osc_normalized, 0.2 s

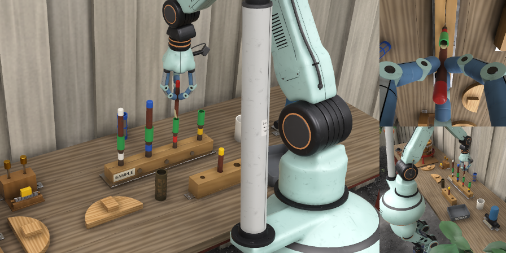R 460 27 222, 4 -3 -100, -88 47 -5, 6, tips 0 -12 144, 9 5 144, -9 5 144. Base. Camera -810 903 1046, 69 -51 -51, -56 -83 5

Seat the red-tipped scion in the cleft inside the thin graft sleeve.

[-0.001, 0.002, -0.028, -0.007, -0.010, -0.001, 1.00, 0.000, 0.000, 0.000, 0.000, 0.000, 0.000, 0.000, 0.000, 0.000, 0.000, 0.000, 0.000]
